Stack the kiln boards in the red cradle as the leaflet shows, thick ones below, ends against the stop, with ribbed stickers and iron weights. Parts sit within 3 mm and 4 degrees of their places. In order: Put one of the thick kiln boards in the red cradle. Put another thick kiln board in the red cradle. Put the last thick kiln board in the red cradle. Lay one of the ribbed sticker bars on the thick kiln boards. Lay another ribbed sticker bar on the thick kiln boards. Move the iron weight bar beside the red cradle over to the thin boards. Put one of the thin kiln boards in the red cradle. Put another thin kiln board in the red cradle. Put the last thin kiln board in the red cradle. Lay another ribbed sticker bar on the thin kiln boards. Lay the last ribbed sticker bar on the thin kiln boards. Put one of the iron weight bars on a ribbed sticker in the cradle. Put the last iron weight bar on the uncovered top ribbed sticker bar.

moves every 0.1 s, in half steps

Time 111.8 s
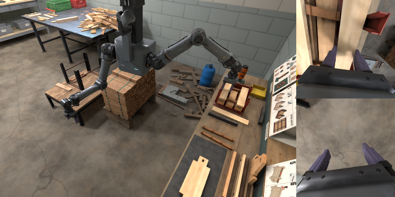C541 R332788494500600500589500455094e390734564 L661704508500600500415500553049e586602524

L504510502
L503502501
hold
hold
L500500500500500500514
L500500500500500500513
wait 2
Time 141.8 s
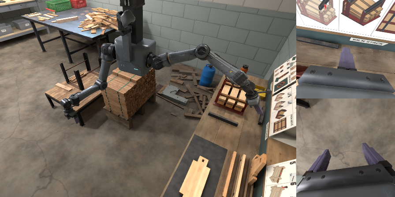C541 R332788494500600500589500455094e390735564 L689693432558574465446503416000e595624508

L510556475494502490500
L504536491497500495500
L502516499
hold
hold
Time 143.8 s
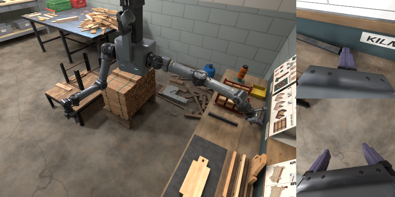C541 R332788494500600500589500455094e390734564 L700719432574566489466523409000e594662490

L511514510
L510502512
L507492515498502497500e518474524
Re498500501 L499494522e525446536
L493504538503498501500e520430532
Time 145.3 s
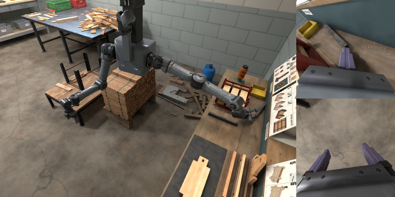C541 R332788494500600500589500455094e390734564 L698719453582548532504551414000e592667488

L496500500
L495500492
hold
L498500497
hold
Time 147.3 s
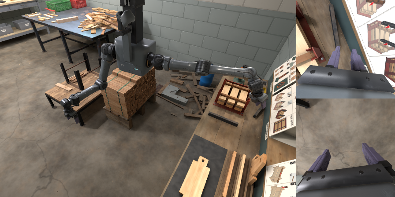C541 R332788494500600500589500455094e390734564 L699691451556583499541471414033e598647499

L517498501450476515500
L516498499450478515500
L513498501461482510500e511502526
L507500500474488507500
L503500498486494504500
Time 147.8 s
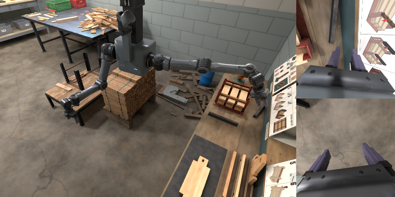C541 R332788494500600500589500455094e390735564 L702691451549584477558449437033e601646505

L503498501496498500500
L500500500
hold
hold
B499500500
B491501500
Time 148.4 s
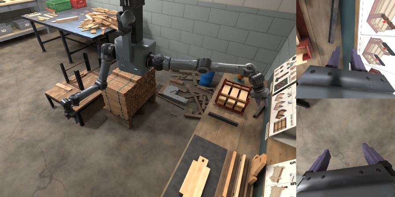C541 R332788494500600500589500455094e390735564 L702691452549584477558449437033e601645505

B476502500
B461504500
B451505500
B449505499
B455504499
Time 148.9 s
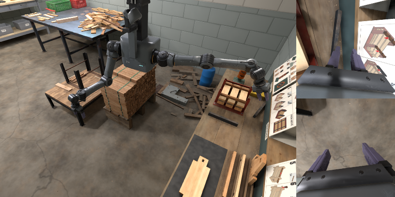C541 R344788512500600500589500455094e401735581 L714691470549584477558449437033e612645523

B468503500
B484501500
hold
hold
hold
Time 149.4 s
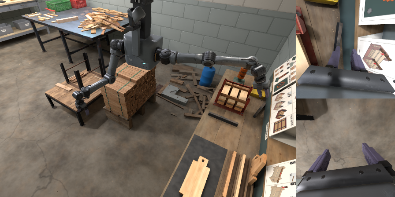C541 R348788519500600500589500455094e406735589 L717691476549584476558449437033e617645530

hold
hold
hold
hold
hold
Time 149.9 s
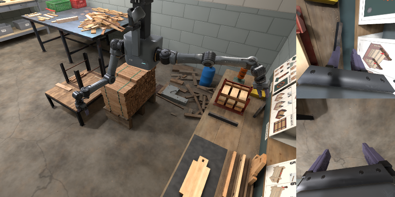C541 R348788519500600500589500455094e406735589 L717691476549584477558449437033e617645530

hold
L496506498
L488512496
L485514495
L486512497
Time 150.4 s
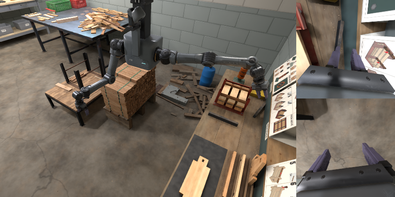C541 R348788519500600500589500455094e406735589 L716693475549584477558449437033e616645529

L490508495498500497500
L486516497499500498500e501504502
L483534496502500503500e509518514
L482554495e512526519
L487556487499502503500
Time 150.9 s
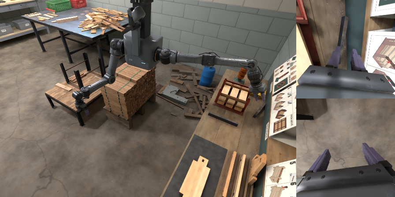C541 R348788519500600500589500455094e406734589 L712700474549584476558448437033e617648530

L495550489
L511532488499500498500
L519524488498500497500
L513526494500500500500
Re500500500 L506524498e488502477
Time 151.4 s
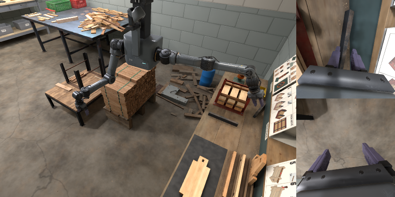C541 R348788519500600500589500455094e406733589 L714710471550583475557447437033e614652523

Re500510500 L507518496e498504497
L508514495502500503500e504506510
L512508500e505496508
L510516496e507504507
L502520496e505510508
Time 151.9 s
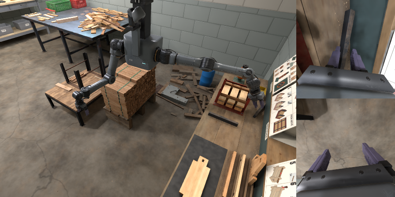C541 R348788519500600500589500455094e406735589 L716713470550583476557447437033e615654523

L504518495e503512505
L508516495500500500500e501512502
L511514495e501514502
L510516494e499520503
L506514494
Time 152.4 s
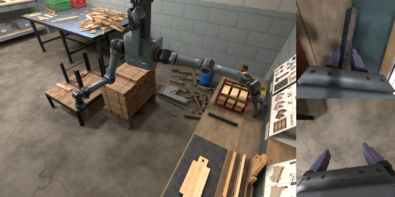C541 R348788519500600500589500455094e406735589 L718718469549584476558449437033e615658524

hold
hold
hold
hold
L499500498500500500467
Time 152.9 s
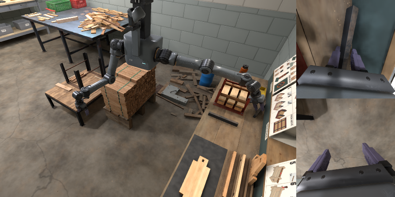C541 R348788519500600500589500455094e406735589 L718719469549584476558448437033e615658524

hold
hold
hold
hold
hold
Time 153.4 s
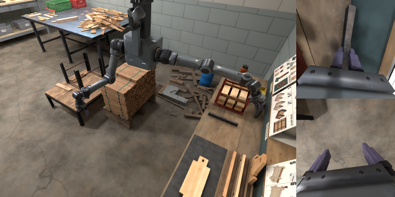C541 R348788519500600500589500455094e406735589 L718718468549584476558448437020e615658524

hold
hold
L496498505e503502505
L490490506e506506513
L488482507
L489474505
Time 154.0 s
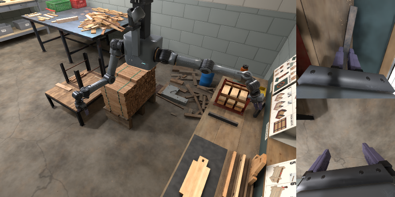C541 R347788519500600500589500455094e406735589 L716717470548584477559449438018e616659526

L485454502
L476420508502504499500
L477394517502506499500
L488384519503510498500
L498388523506518498500
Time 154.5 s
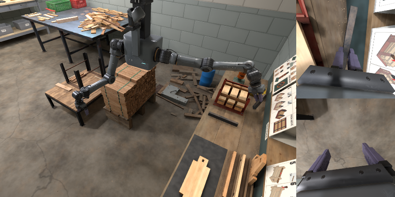C541 R347788519500600500589500455094e406735589 L711697475547585476556451433018e620660535

L498392530509524499500
L495404541513528499500
L495422548515532498500
L494442554514534500500
L495456555514534500500
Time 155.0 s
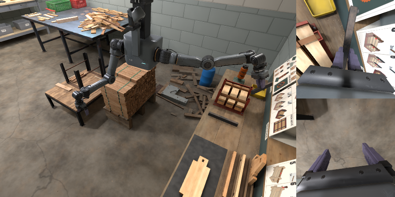C541 R348788519500600500589500455094e406735589 L709675487539589475535461415018e620656536

L494466554514534500500
L494476554516534499500
L494484554515536498500
L492490555514536500500
L493492556514534500500
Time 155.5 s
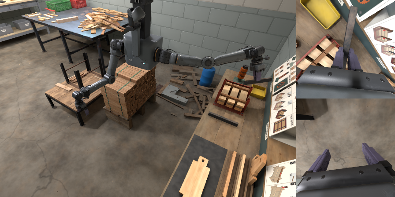C541 R348788519500600500589500455094e406735589 L706671502529593476505474404018e620656538

L495494555516534499500
L496498550513530499500
L496498535509520499500e502488515
L499498524507514500500e508474524
L500496519506512498500e507470526
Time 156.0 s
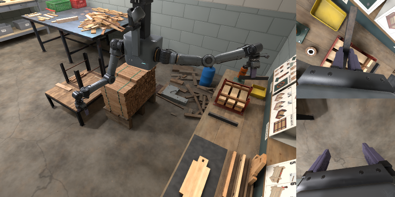C541 R347788519500600500589500455094e406735589 L705672513524595481482485403018e621654542

L500494519504512500500e504472526
L498494520504512500500e505476523
L496500531507518500500e504472533
L495506545512528500500e504468545
L495512555514534500500e501464551
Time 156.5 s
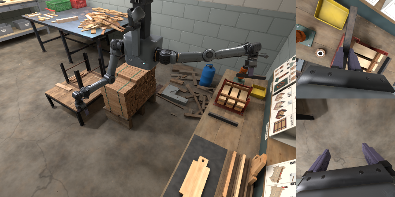C541 R348788519500600500589500455094e406735589 L703674521520597484465492407018e622647551

L494522558514534500500e499466550
L495530545512526500500e498476539
L498534527507516500500e495470527
L501524513503508501500e494472513
L503506508e495480503
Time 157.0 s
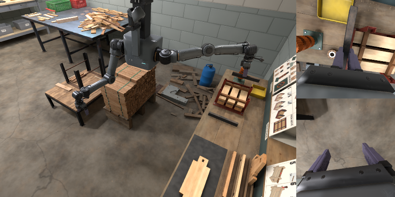C541 R347788519500600500589500455094e406735589 L702682531517598489446500416018e622639560

hold
hold
hold
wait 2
L503492501
hold
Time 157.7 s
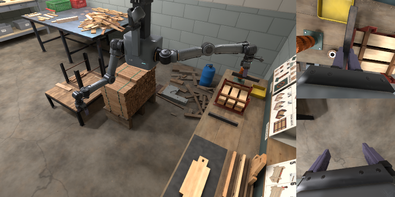C541 R348788519500600500589500455094e406735589 L702682531517598489446500416018e621638560

hold
L502494499
B506497500
B518492500
B531485500
B538482501
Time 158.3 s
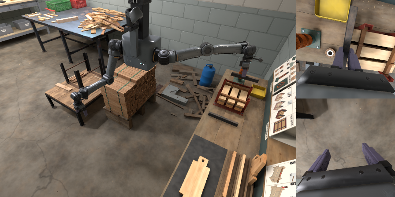C541 R343789515500600500589500455094e399735584 L697682527517598489446500416018e615638555

B537483501
B527487500
B512494500
hold
hold
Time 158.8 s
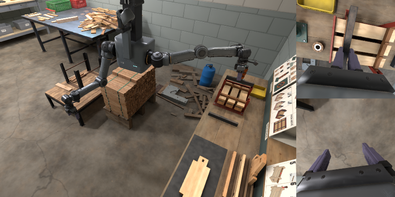C541 R331788506500600500589500455094e389734576 L685683519517598489446500416018e605638547

hold
hold
hold
hold
hold
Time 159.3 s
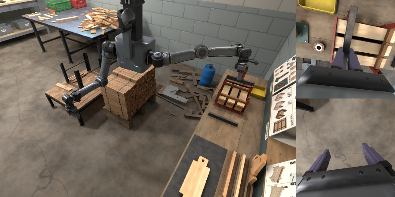C541 R331788506500600500589500455094e389735576 L686682519517598489446500416018e605638548

hold
hold
L499494498
L501494497
L502494496
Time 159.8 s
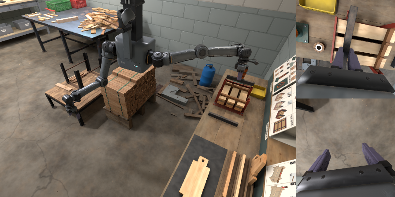C541 R331788506500600500589500455094e389735576 L686682519517598489446500416018e605638547

L502494496500500500500
L501494497
hold
hold
hold
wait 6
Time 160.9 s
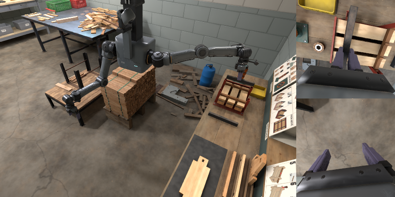C541 R332788506500600500589500455094e389735576 L685682518516598489446500416018e605638547

B500497500
B499491500
B499487500
B499491500
hold
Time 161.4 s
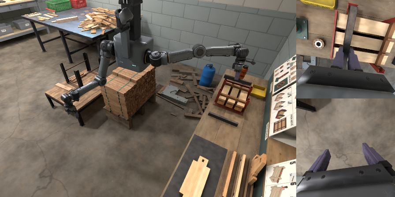C541 R327788509500600500589500455094e386735578 L681683521516598490446500416018e602638549

hold
hold
hold
L497498502
hold
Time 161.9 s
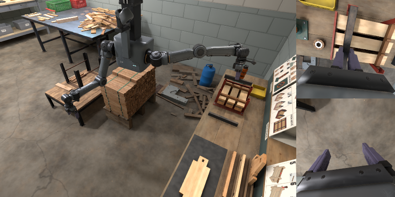C541 R328788509500600500589500455094e386735578 L682683521516598489446500416018e602638549

hold
hold
hold
L507496496
L514498492e505520492
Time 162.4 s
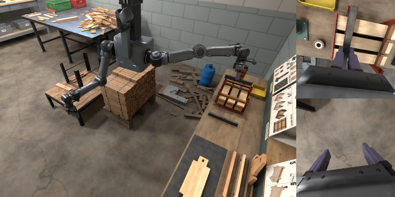C541 R328788509500600500589500455094e386735578 L683683520516598490446500416018e602638549

L515502490499500498500
L514504492
hold
hold
hold
hold
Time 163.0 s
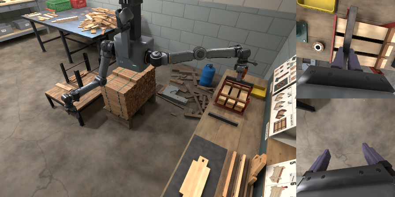C541 R328788508500600500589500455094e386734578 L685684519517598489447500416018e603642548

L503502501
L503512501
L502518499
L502522499e503524498
L502522499e503526498
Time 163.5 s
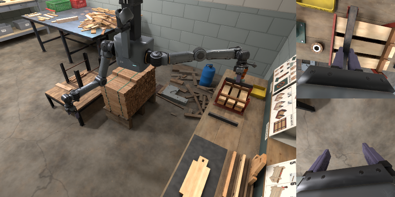C541 R328788508500600500589500455094e386734578 L685689519517598489447500415018e603645548

L500522500e502516499
Le500504500
L501500502
hold
hold
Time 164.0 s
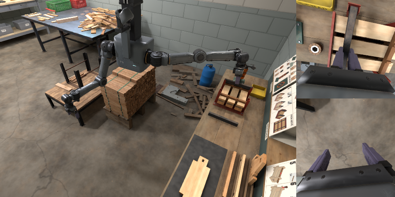C541 R329788508500600500589500455094e386735578 L685692519516598489447499415018e604648547

L502502499501500497515
L502502499501500497512
L500502500500500500500
hold
hold
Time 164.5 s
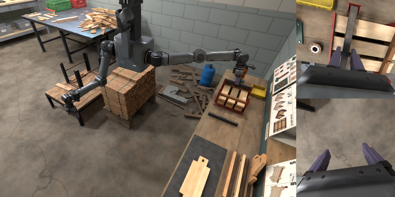C541 R329788508500600500589500455094e386735578 L685692519517598489447500415030e604648547

hold
L500494500
L497474502
L493450504
L490424504
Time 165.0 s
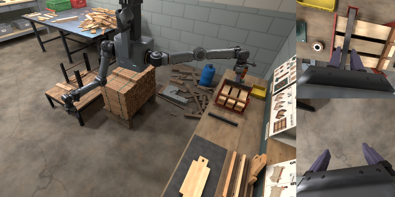C541 R329788508500600500589500455094e386735578 L684685519517598489447500415030e603644548

L489406502
L487398499e487444506
L486400497e488458500
L487422499e489466502
L491446501e491476501
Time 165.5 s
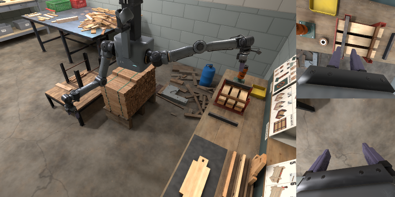C541 R329788508500600500589500455094e386735578 L681660519517598490447500415030e600630549

L497472502
L500492500
hold
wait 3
L500502500
hold
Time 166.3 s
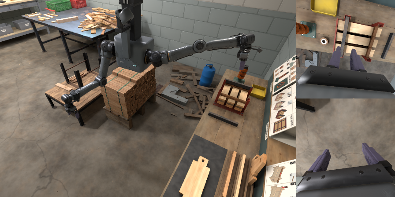C541 R329788508500600500589500455094e386735578 L681658519517598489447500415030e599629549

hold
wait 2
L501498502499498498500
L505496504499496498500
L507492507500492496500
L510488508499490494500e496488505
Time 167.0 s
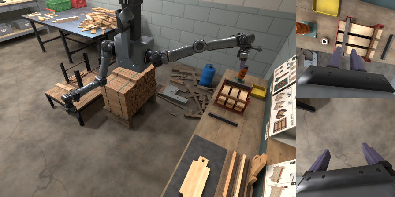C541 R329788508500600500589500455094e386735578 L681657520519598490450500414030e599629549

L514484510497488492500e494484506
L517480513496484490500e494486506
L520476516495482489500e494486506
L522474519494478487500e493482507
L525468522495476484500e493480507
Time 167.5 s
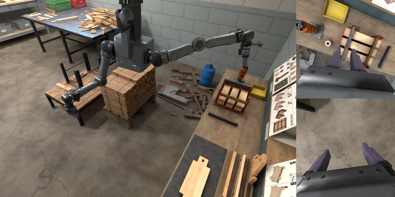C541 R329788508500600500589500455094e386735578 L686652524530595490464501407030e597624551

L527462524494476483500e492480505
L527456521491476482500e489478505
L528450511487476480500e487474501
L525442491483478477500e487474494
L520434468481482477500e489476486
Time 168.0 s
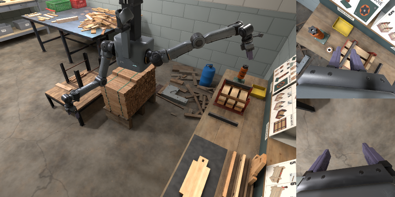C541 R329788508500600500589500455094e386735578 L693639527549587490486496401030e594618551

L515430445478486476500e488478477
L507428425475490478500e486478471
L496432411474496481500e484480467
L486434398472500485500e485482465
L475440388469504489500e485484465
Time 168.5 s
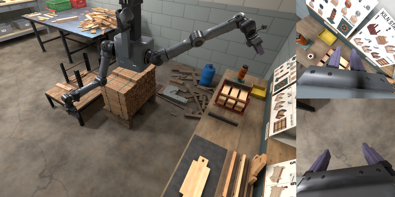C541 R329788508500600500589500455094e386735578 L694620506565572476491475404030e590612543

L464450379470506493500e484484460
L453462376472508501500e483486458
L440474375472512508500e483488458
L430486374475514513500e481492458
L420496376480514517500e481492458
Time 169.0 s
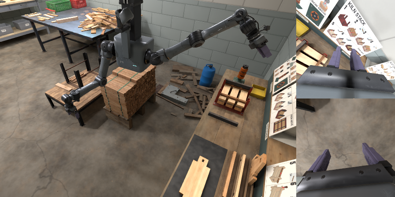C541 R329788508500600500589500455094e386735578 L680610472561564453485451414030e585608531

L409504373487520517500e478492457
L393508371499528510500e477490456
L380516370511538503500e474492455
L369530370522548498500e466490453
L368552380527552495500e470488455
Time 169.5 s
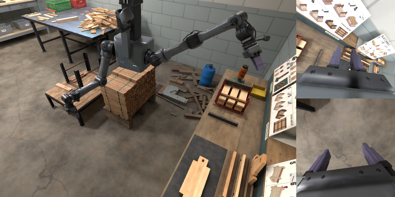C541 R329788508500600500589500455094e386735578 L650614437540570441465452419030e578606519

L384572398528552496500e474498462
L421580420522548498500e483504468
L468570442512546497500e497510480
L503558463505544497500e507514493
L515552483503542498500e513516499
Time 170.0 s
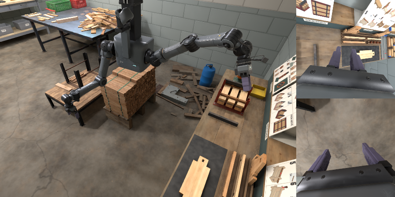C541 R328788508500600500589500455094e386734578 L633633416517579441431467435030e575607511

L514554500507542500500e515516502
L510558515513540501500e514512503
L505560530517536504500e511512503
L504558540521524508500e506510499
L507552545528506511500e499506494
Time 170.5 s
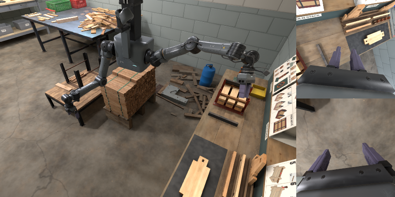C541 R329788508500600500589500455094e386735578 L635648422495587451414471457030e577610511

L509542544531490511500e494502490
L508530540529480508500e492500486
L508522535527476505500e490498488
L509518532524476504500e491498489
L509514532523476502500e491500489
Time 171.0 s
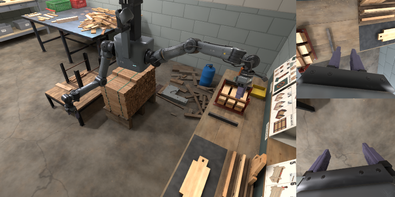C541 R329788508500600500589500455094e386735578 L638657432494597474425479437030e575610508

L506510529522478501500e491500489
L504510528519480500500e492500491
L505508527516480499500e492500491
L504506526516482499500e495500492
L504502521515486498500e496500493
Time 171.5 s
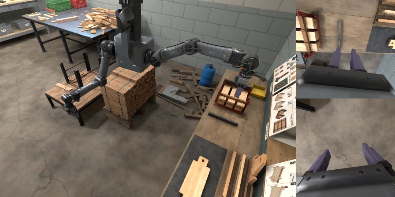C541 R329788508500600500589500455094e386735578 L639659440498600491439492421030e573610505

L503502520512488497500
L503502517511490498500
L503500512507492500500
L501502509504494500500
hold
